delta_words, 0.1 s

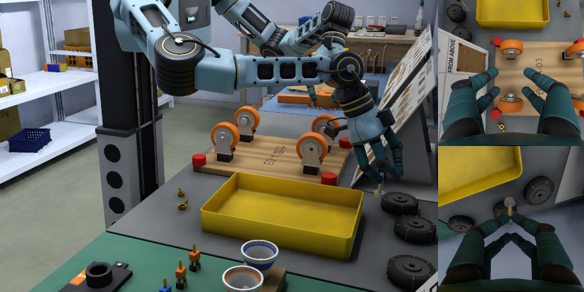R 328 360 845, 44 88 -17, 60 -15 78, 2, tips 18 -10 131, 19 9 132, -19 6 130, -19 -6 130. L 268 285 1175, -21 85 -49, -92 0 38, 40, tips 18 28 131, 19 -28 131, -19 -27 131, -19 28 131. Base. Camera 1316, 0 34 94, 100 1 0

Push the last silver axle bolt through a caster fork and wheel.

R left 13 up 50 away 36 tipaway 23 cw 12 tipright 2 close 2t500507497i500488495m500494497r500506497 L right 0 open 1t500500500i500500500m500500500r500500500 B500500500
